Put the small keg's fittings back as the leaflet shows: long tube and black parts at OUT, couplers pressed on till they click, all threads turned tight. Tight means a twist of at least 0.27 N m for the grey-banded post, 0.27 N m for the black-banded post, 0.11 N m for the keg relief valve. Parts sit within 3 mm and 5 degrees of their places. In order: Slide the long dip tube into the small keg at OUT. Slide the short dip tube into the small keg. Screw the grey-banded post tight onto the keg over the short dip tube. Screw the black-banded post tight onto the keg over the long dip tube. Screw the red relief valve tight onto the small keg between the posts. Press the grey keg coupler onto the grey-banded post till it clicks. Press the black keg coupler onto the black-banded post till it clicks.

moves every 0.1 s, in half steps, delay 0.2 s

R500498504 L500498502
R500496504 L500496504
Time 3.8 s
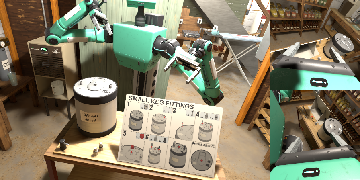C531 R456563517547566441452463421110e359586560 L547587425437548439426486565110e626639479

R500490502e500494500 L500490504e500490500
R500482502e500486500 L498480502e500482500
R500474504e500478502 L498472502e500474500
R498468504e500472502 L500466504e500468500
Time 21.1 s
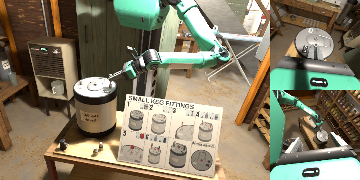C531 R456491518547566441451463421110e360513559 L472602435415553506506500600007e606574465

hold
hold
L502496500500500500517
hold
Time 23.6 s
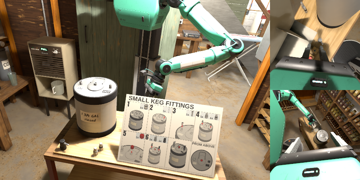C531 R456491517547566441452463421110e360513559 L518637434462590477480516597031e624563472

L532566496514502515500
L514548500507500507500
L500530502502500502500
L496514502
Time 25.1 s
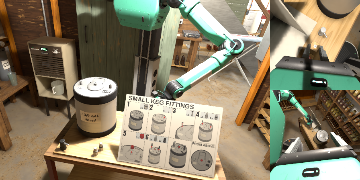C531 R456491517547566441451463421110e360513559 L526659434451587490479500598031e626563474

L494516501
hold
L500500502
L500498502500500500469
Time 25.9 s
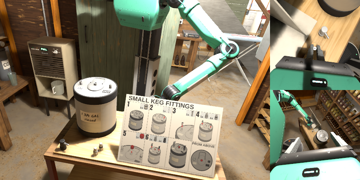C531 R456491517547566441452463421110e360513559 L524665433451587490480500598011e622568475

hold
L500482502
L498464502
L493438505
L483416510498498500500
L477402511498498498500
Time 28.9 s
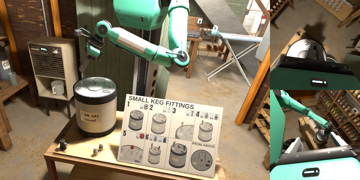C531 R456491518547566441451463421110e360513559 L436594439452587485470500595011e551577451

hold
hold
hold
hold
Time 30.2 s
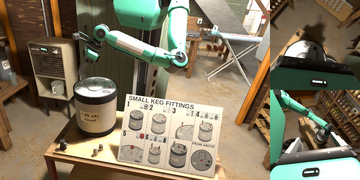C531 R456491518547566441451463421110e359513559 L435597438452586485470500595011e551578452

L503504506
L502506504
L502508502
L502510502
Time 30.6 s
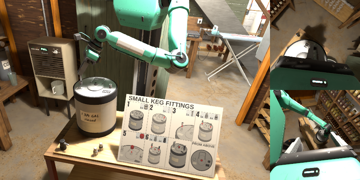C531 R456491518547566441451463421110e359513559 L435598439451585483470502595011e552578453

L502508502
L502508502
L502508500
L502510500
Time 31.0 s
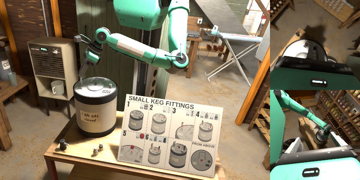C531 R456491518547566441451463421110e359513559 L435600439451585483470502595011e552579453

L502510502
L502508502
L502508502
L502510502
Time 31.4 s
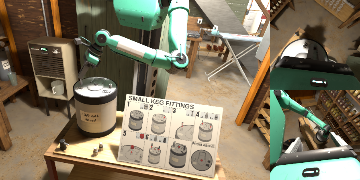C531 R456491518547566441451463421110e359513560 L435603439451586483470502595011e553580454

L502510502
L502508502
L502506502
hold
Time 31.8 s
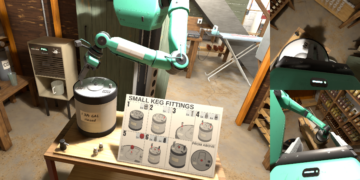C531 R456491518547566441451463421110e359513559 L435605439451585483470502595011e553581455

hold
hold
L502498500498500500515
hold
hold
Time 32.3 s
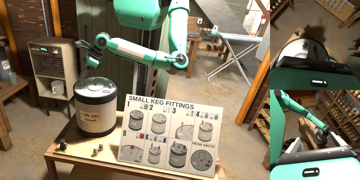C531 R456491518547566441451463421110e359513559 L435606439451585483470502595011e553581455

hold
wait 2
L506482503
L513464507
L530444519500498496500
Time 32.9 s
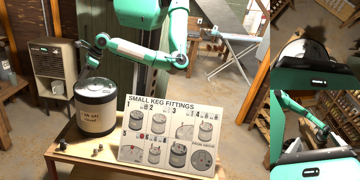C531 R456491518547566441451463421110e359513559 L436606439451585482470503595026e553581455

L550430532497498492500
L564428545495498491500
L572436550494498487500
L568448547494498485500
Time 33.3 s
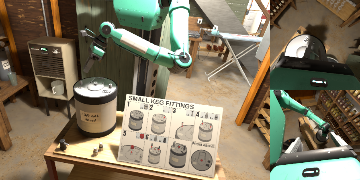C531 R456491518547565441451463421110e359513559 L443593444454587480469505595026e556578452

L559458540494498485500
L544472529497498488500e503474477
L528484519499498492500e503472477
L515492508e501484488
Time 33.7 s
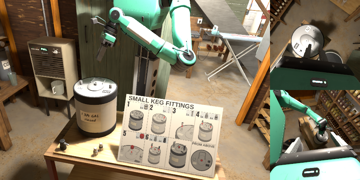C531 R456491518547565441451463421110e359513560 L457582453463590476468512594026e559574449

L505496506500500498500
hold
L502498502
B500500499
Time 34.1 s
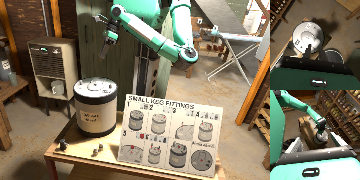C531 R456491518547566441451463421110e359513559 L459581455466591475468514594026e559571446

B504502490
B511506473
B517510456
L498502496 B522513445
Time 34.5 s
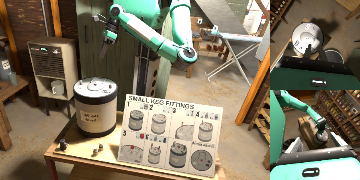C531 R455490518546565440450463422110e359513561 L457581455465590476470514594026e558571445

B524514441
B523513443
B518510452
B512507467
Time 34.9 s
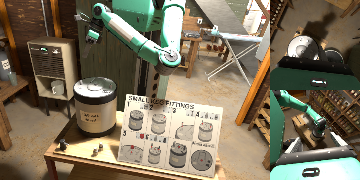C531 R445491517535566433437464431110e358514575 L436582454462591482486513598026e536571429

B505503486
hold
hold
hold
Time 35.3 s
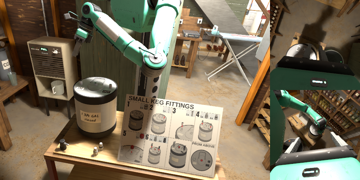C531 R440491518530565431432463436110e358513584 L426581457461591485494514599026e521571422

hold
hold
hold
hold
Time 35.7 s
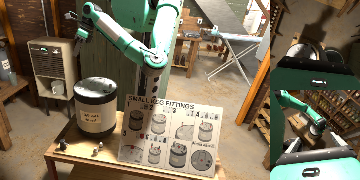C531 R440491518530566431432463436110e358513584 L427581457460591485494514599026e521571422

hold
L510498485500494496500e502480484
L518498464499488488500e506456467
L531496436496480480500e511430452
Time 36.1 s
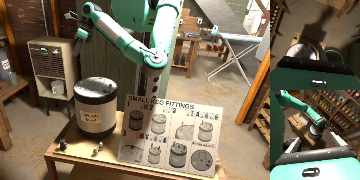C531 R441491518530566431432463436110e358513584 L427581457461591485493514599026e521571422

L545492414493470475503e516410444
L551494400493464473500e522400443
L549498398493464477504e525408455
L544506396492464485500e533442472
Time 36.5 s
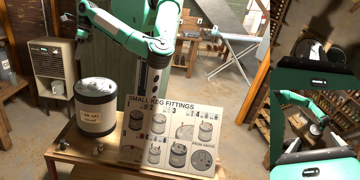C531 R440491518530566431432463436110e358513584 L434581441479595476478520595029e524557412

L541516399493462493500
L537528403496462500500
L531536404497462508500
L528546408498464514500
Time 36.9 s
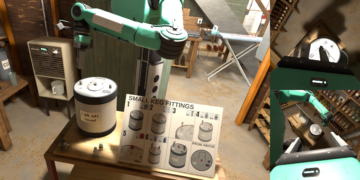C531 R441491518530566431432463436110e358513584 L443584418496595468454527585032e532544405

L524554413500466516504
L523564423504470516500
L524574433508472515500
L524584449511476511500
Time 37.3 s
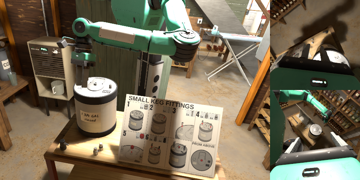C531 R441490518530566431432463436110e358513584 L449595398496594467431521569036e543546406

L526592463513482507500
L526600477514488502500
L525602487516492500500
L524604497518494498500
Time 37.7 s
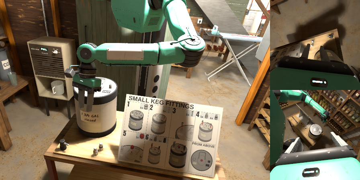C531 R441491518530566431432463436110e358513584 L454614387495597475419510558036e550551408

L524602501520496498500
L523602503520498498500
L523600503518498496500
L521590504514498496500
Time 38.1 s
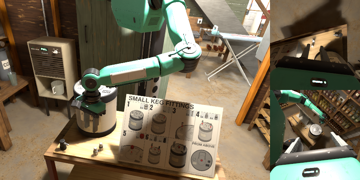C531 R441491518530566431432463436110e358513584 L460638385497599490417503556036e550558412

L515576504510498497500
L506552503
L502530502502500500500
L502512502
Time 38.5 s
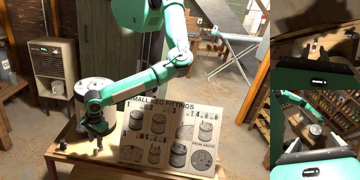C531 R441491518530566431432463436110e358513584 L463657386500600500416500555036e545566416

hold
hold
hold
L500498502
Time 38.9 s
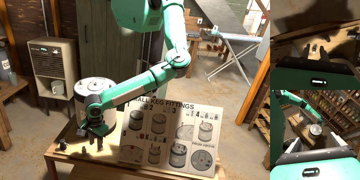C531 R441491518530566431432463436110e358513584 L463660386500600500416500555036e544567417

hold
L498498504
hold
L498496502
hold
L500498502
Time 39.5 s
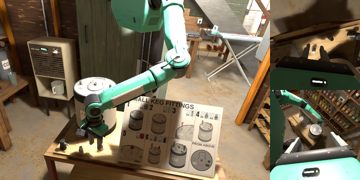C531 R441491518530566431432463436110e358513584 L463660386500600500416500555036e544567417

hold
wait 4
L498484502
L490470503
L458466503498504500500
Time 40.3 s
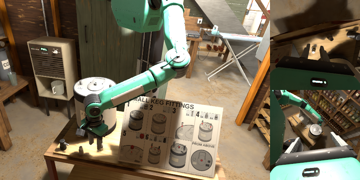C531 R441491518530566431432463436110e358513584 L463660386500600500416500555036e543567417

L430474504500506500500
L426498504500504500500
L442520505
L468528504
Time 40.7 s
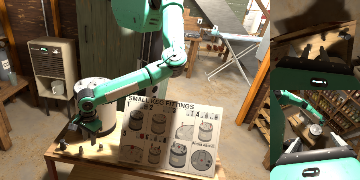C531 R441490518530566431432463436110e358513584 L454654386500600500418500557036e537566416

L490522501
L502510502
hold
hold
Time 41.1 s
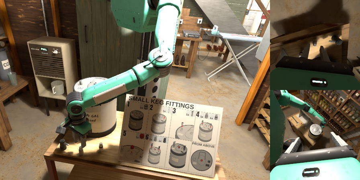C531 R440491518530566431432463436110e358513584 L446659387500600500418500557036e527569419

L500498500500502500500
hold
hold
hold
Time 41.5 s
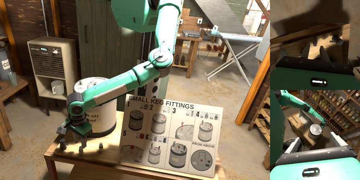C531 R441491518530566431432463436110e358513584 L446660387500600500418500558036e527569419

hold
hold
L504498502
hold
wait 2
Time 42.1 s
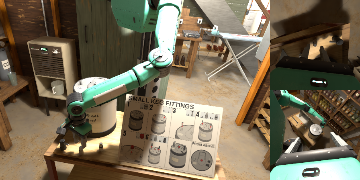C531 R441491518530566431432463436110e358513584 L446660387500600500419500558036e527569419

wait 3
L500510502
L500526502500498500500
L500544502
L498552502500498502500
